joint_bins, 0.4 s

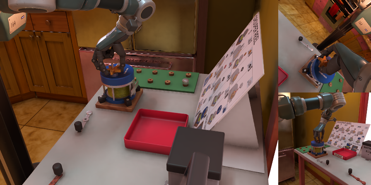R joints 107 32 -120 88 -48 96 45, 458 -132 142, 0 0 -100, -100 -4 0, 37, tips 10 17 124, 25 61 127, 6 77 125, -10 40 66, -22 39 59. Torso joints 715. Base. Camera 641 -951 554, -10 85 -52, 99 8 -6

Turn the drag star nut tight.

130 142 124 131 147 101 174 56 128 134 127 127 125 127 128 126 128 128 128 128 128 128 128 128 128 128 128
